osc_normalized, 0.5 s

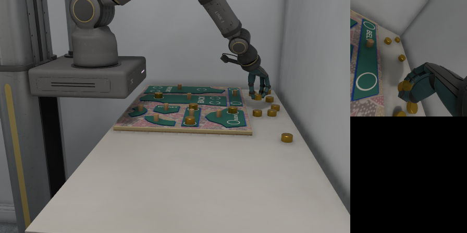R 560 170 56, 0 0 -100, 76 65 0, 24, tips 12 21 105, 18 57 106, 3 57 105. Base. Camera 423 -1047 365, -11 94 -31, 99 12 0

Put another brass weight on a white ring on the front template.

[-0.599, 0.279, 0.088, 0.000, 0.000, 0.000, 0.79, 0.000, 0.000, 0.000, 0.000, 0.000, 0.000, 0.000, 0.000, 0.000, 0.000, 0.000, 0.000]
